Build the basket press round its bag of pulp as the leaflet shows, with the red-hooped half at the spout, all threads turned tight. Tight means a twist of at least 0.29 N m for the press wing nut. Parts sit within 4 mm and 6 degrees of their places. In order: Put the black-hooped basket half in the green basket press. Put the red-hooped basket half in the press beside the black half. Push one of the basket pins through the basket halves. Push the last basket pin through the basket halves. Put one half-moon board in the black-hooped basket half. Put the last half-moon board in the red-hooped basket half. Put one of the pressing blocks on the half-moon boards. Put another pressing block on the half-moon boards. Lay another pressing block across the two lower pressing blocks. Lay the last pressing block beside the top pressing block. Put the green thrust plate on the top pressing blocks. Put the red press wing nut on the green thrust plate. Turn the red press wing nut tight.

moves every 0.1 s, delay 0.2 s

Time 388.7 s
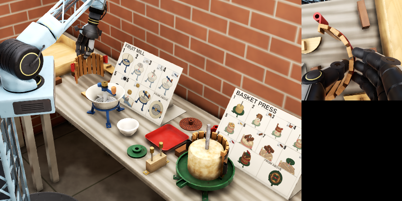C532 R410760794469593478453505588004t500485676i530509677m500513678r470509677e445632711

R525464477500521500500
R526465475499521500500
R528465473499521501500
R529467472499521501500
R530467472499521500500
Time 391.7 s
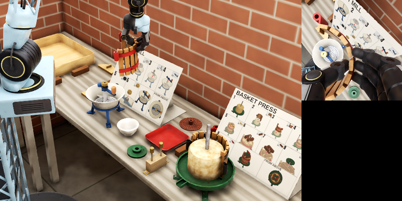C532 R486700689500592538599505488004t500485676i530508677m500513678r470509678e405564623

R522491455500521500500
R522492454500520500500
R521492455499521500500
R521492456499521500500
R521492456499521500500
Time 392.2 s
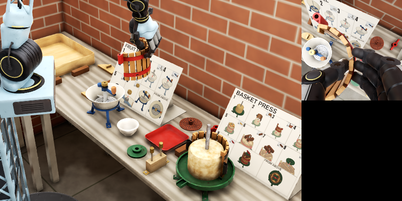C532 R498696667513592536589505454004t500485676i530508677m500513678r470509678e399562621

R521493455500521500500
R522493455500521500500
R521493456500521500500
R521493456499521500500
R521493456499521500500
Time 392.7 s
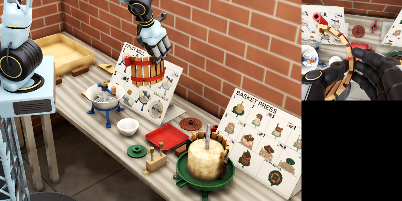C532 R509693644525593529566505425004t500485676i530508677m500513678r470509678e398562619

R521494457500521500500
R520494457500521500500
R520495457500521500500
R519495459499521500500
R519496460499521500500
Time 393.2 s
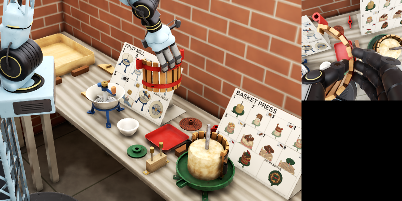C532 R518691624532593519539506408004t500485676i530508677m500513678r470509678e400563617

R519498461499521500500
R519499461500521499500e514504492
R517501462500521499500
R516502463500521500500
R515504466499521500500
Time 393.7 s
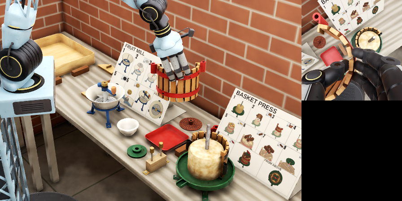C532 R529690602537593505500505400004t500485676i530508677m500513678r470509678e407565613

R515507468499521500500
R512511470499521499500
R511515471500521499500
R509520475500521499500
R507526478499521500500
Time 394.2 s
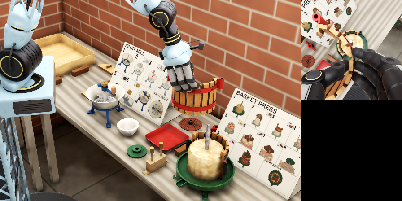C532 R536694584536593491464505407004t500485676i530508676m500513678r470509678e418568614

R504533480499521500500
R502539483499520500500
R500541486500518499500
R499538491500516500500
R498530496500510500500
